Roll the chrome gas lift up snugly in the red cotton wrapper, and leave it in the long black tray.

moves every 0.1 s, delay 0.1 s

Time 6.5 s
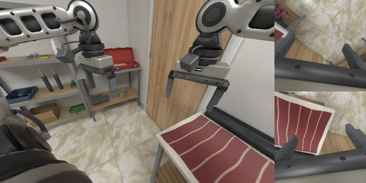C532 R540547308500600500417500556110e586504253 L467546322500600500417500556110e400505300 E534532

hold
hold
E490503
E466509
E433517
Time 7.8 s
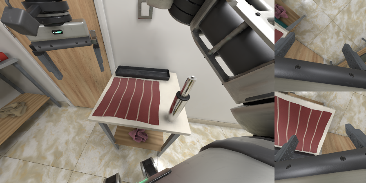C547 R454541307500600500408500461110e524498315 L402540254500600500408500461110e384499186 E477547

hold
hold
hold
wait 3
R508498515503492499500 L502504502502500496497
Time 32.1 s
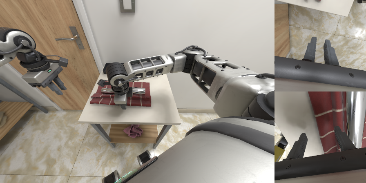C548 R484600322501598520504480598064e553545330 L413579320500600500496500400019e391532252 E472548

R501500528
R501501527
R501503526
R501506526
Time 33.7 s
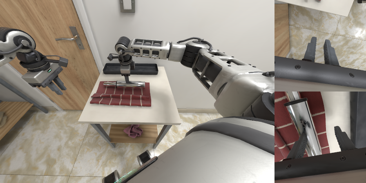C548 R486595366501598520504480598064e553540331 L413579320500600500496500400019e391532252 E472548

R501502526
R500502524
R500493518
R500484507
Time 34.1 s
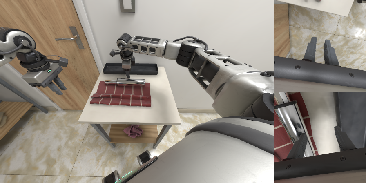C548 R486596377501598520504480598064e548540331 L413579320500600500496500400019e391532252 E472548

R500487485 L500500500
R499496464
R499500455
R499500454
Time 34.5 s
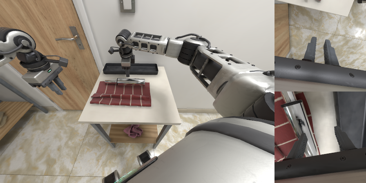C548 R486591372501598521504479598064e551538331 L413579320500600500496500400019e391532252 E472548

R499502454e511499499
R499505456
R499508463
R499511472
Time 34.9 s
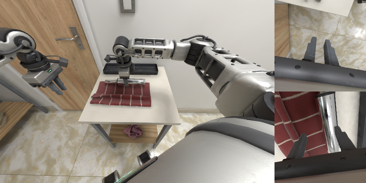C548 R485592352501598521504479598064e556538331 L413579320500600500496500400019e391532252 E472548

R499508484
hold
hold
hold
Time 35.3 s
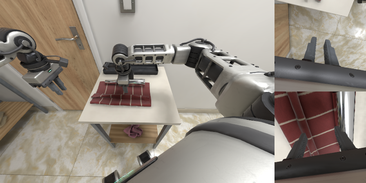C548 R485595344501598521504479598064e556540330 L413579320500600500496500400019e391532252 E472548

R509500496498500500497 L508506506500500500504
R520500492496500500493 L518514512500500500513
R529501489494500500500 L527520517
R533501486493500500495 L531523520500500500508
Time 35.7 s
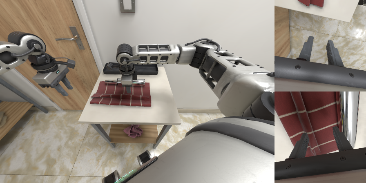C548 R491595342501599517504483599057e561540330 L418583323500600500496500400032e393533255 E472548

R536503486492500500500 L532524521
R537507487492500501496 L531524520501500500508
R534513489492500500500 L529525519
R528518491494500500500 L526527517
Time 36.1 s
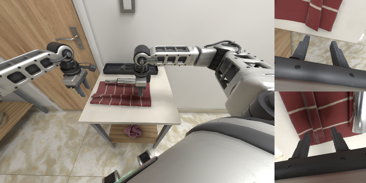C548 R506597336500600505504495600048e576540325 L432594332500600500496500400048e404538264 E472548

R518521495496500500500 L517528512500500500500
R509522498 L508526506
R502517499 L502520502
R500511500 L501513500
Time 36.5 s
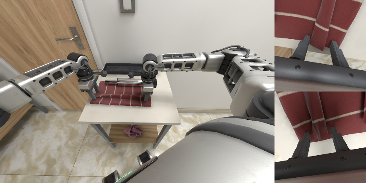C548 R513606333500600500504500600048e584542321 L439606337500600500496500400048e414543269 E472548

R500505500 L500506500
hold
R500500500
R500500500500500500460 L500499500500500500460
R500500500500500500460 L500500500500500500460
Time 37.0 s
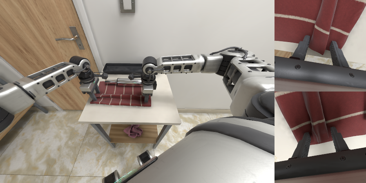C548 R513608333500600500504500600048e584543321 L439608337500600500496500400048e414545269 E472548

R500500500500500500464 L500500500500500500461
hold
R500499500 L500499499
R500493497 L500493497
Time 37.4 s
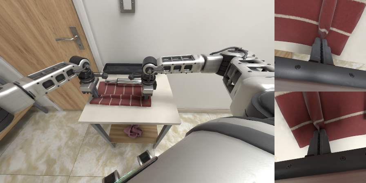C548 R513608333500600500504500600003e583543321 L439608337500600500496500400003e414545269 E472548

R499486494 L499487494
R499484493 L500484493
R500486494 L500486494
R500492497 L500492496
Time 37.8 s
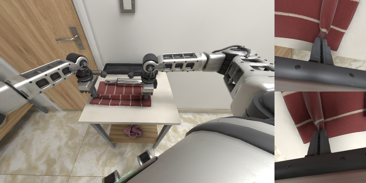C548 R513604331500600500504500600003e584542321 L439603335500600500496500400003e411543268 E472548

hold
L500500500
hold
hold
R500494487 L500495487
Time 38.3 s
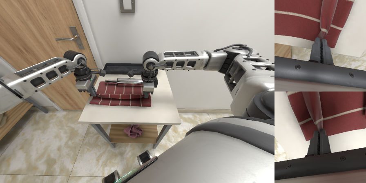C548 R513601331500600500504500600003e584541321 L439601334500600500496500400003e410542268 E472548

R499489473 L499490474
R499487466500500500500 L498487465
R499490464 L498489462
R499496463498500500500e496500502 L499496462498500500500
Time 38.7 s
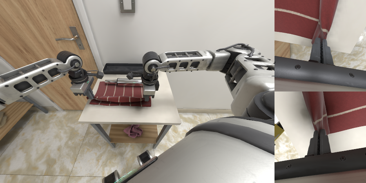C548 R513598321500600501504499600003e585541321 L438598324500600501496501400003e402541262 E472548

R499504464496500500500e494503502 L499503464496500500500
R499510467496500500500e494506502 L499511467495500500500
R499514471496500500500 L499515470496500500500
R499516477496500500500 L499517476496500500500
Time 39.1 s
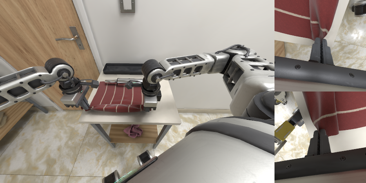C548 R512599305500600497504503600003e583542322 L438598308500600497496497400003e393542253 E472548

R499517483496500500500 L499516483496500500500
R500515487496500500500 L500515488496500500500
R500512491497500500514 L500513490497500500513
R500508494 L500508494
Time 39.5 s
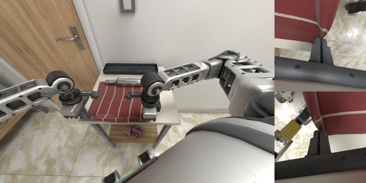C548 R512606297500600491504509600003e581547322 L437606300499600491496491400003e391545249 E472548

R500504496499500500510 L500503497499500500510
R499500496498500501500 L500500495498500500500
R499496494497500501504 L500497493496500500505
R500486496497500500500 L499486496496500500500
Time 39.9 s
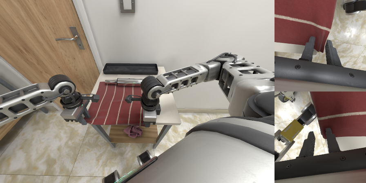C548 R512608295500599488504512599026e581548321 L437608297499599489496489401026e391547249 E472548

R500474501 L499475500
R495466516502500500500 L494473504502500500500
R491464531507500500510 L488477506506500500500
R486471542508500499500 L485479507508500500500
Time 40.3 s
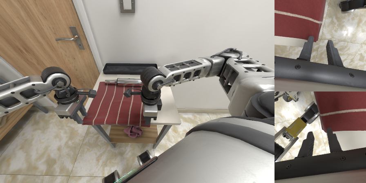C548 R511598296499599487504513599030e581544323 L436599297499599487496487401031e390542249 E472548

R482481547506500499514 L486480507507500500503
R479490550503500500500e484491508 L488483507506500499500
R478497551502500500513 L490486506505500500500
R477500552502500500500 L494492503503500500500
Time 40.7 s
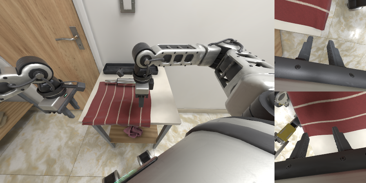C548 R503588316500600496504504600054e575538326 L430590300500600497496497400034e386538244 E472548

R477501553503500500515 L498497501
R478501553
R478502551502500501503
R480505549502500501500
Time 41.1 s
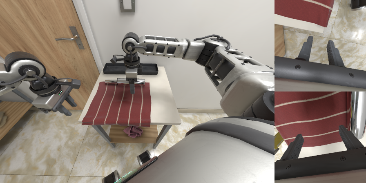C548 R494588340501600498504502600082e564538329 L429588301500600500496500400034e385537243 E472548

R482508545
R486509538
R489508529
R494506516
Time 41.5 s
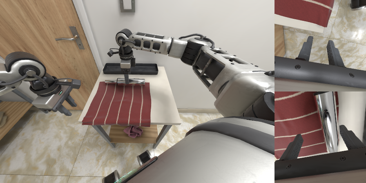C548 R486590359500600499504501600085e552538331 L429588301500600500496500400034e385537243 E472548

R498503505
R500501501501500500500
hold
R500502500
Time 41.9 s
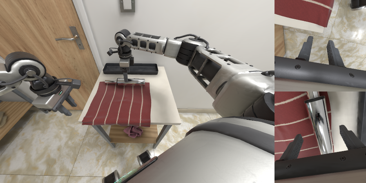C548 R484592363500600500504500600085e549538331 L429588301500600500496500400034e385537243 E472548

R500513501
R500524501500500500494
R499529501
R499528502500500500491
